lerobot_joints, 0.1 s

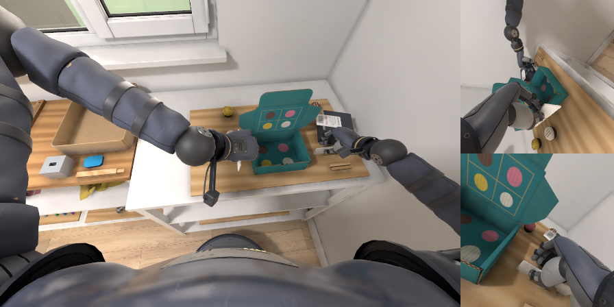R joints -9 63 -10 111 44 -37 26, 486 -365 67, 16 11 -98, 98 10 17, 17, tips 15 31 125, 24 63 125, 6 62 126, -10 41 66, -21 39 60. L joints 104 21 -120 133 30 -50 48, 386 -33 183, 46 6 -88, -11 99 1, 0, tips 15 -40 124, 25 -51 125, 6 -54 125, -10 -42 56, -22 -42 51. Torso joints 782. Base. Camera 118 -1 638, 51 0 -86, -1 -100 0
{"right_j1.pos": -8.9, "right_j2.pos": 62.7, "right_j3.pos": -9.8, "right_j4.pos": 110.9, "right_j5.pos": 43.6, "right_j6.pos": -37.3, "right_j7.pos": 26.2, "right_grip.pos": 18, "right_thumb_x.pos": 14.8, "right_thumb_y.pos": 30.8, "right_thumb_z.pos": 124.6, "right_index_x.pos": 23.5, "right_index_y.pos": 63.2, "right_index_z.pos": 125.3, "right_middle_x.pos": 6.5, "right_middle_y.pos": 62.5, "right_middle_z.pos": 125.8, "right_ring_x.pos": -10.0, "right_ring_y.pos": 40.6, "right_ring_z.pos": 66.1, "right_little_x.pos": -21.4, "right_little_y.pos": 39.2, "right_little_z.pos": 59.7, "left_j1.pos": 103.7, "left_j2.pos": 20.5, "left_j3.pos": -120.1, "left_j4.pos": 133.3, "left_j5.pos": 30.1, "left_j6.pos": -50.1, "left_j7.pos": 48.1, "left_grip.pos": 0, "left_thumb_x.pos": 15.5, "left_thumb_y.pos": -39.6, "left_thumb_z.pos": 124.4, "left_index_x.pos": 25.1, "left_index_y.pos": -51.0, "left_index_z.pos": 125.3, "left_middle_x.pos": 6.1, "left_middle_y.pos": -54.2, "left_middle_z.pos": 125.4, "left_ring_x.pos": -10.0, "left_ring_y.pos": -42.5, "left_ring_z.pos": 56.1, "left_little_x.pos": -21.9, "left_little_y.pos": -41.7, "left_little_z.pos": 50.8, "t1.pos": 782.0, "forward.pos": 0.0, "left.pos": 0.0, "turn_left.pos": 0.0}

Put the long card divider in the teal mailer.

{"right_j1.pos": -9.1, "right_j2.pos": 61.8, "right_j3.pos": -10.5, "right_j4.pos": 109.8, "right_j5.pos": 43.0, "right_j6.pos": -35.9, "right_j7.pos": 25.4, "right_grip.pos": 18, "right_thumb_x.pos": 14.9, "right_thumb_y.pos": 30.6, "right_thumb_z.pos": 124.6, "right_index_x.pos": 23.6, "right_index_y.pos": 63.7, "right_index_z.pos": 124.8, "right_middle_x.pos": 6.5, "right_middle_y.pos": 62.4, "right_middle_z.pos": 125.8, "right_ring_x.pos": -10.2, "right_ring_y.pos": 40.6, "right_ring_z.pos": 65.4, "right_little_x.pos": -21.1, "right_little_y.pos": 39.2, "right_little_z.pos": 59.4, "left_j1.pos": 103.7, "left_j2.pos": 20.6, "left_j3.pos": -120.1, "left_j4.pos": 133.3, "left_j5.pos": 30.0, "left_j6.pos": -50.1, "left_j7.pos": 48.1, "left_grip.pos": 0, "left_thumb_x.pos": 18.7, "left_thumb_y.pos": -56.5, "left_thumb_z.pos": 118.2, "left_index_x.pos": 21.7, "left_index_y.pos": -41.6, "left_index_z.pos": 121.4, "left_middle_x.pos": 5.8, "left_middle_y.pos": -47.9, "left_middle_z.pos": 122.1, "left_ring_x.pos": -10.1, "left_ring_y.pos": -42.7, "left_ring_z.pos": 56.0, "left_little_x.pos": -21.2, "left_little_y.pos": -40.9, "left_little_z.pos": 51.2, "t1.pos": 782.1, "forward.pos": 0.0, "left.pos": 0.0, "turn_left.pos": 0.0}
